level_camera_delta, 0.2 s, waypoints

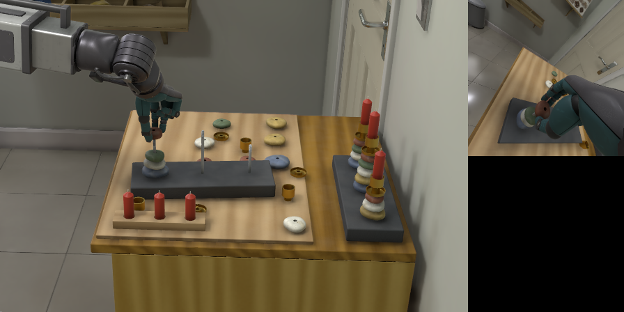R -146 723 1426, 0 100 -1, 31 1 95, 32, tips 16 26 122, 23 74 123, 6 72 123, -8 29 64, -17 31 57. Base. Camera 1667, 1 48 88, 100 -3 0

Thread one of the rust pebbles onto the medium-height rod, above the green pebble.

R500501501494500497485t500511497i500497500m500491498r500500499l500500501 B500500500
